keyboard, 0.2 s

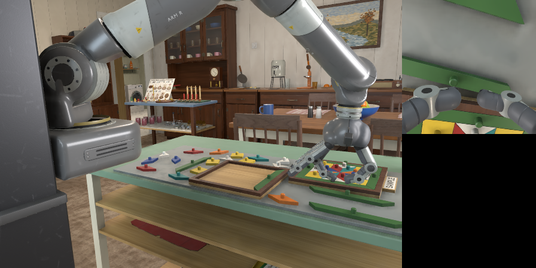R 367 301 793, -6 100 3, -90 -6 42, 17, tips 0 -21 158, 30 125 157, 0 19 160, -30 125 157. Base. Camera 357, -1 19 98, 100 4 0

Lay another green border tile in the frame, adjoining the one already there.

> d11 f8 s9
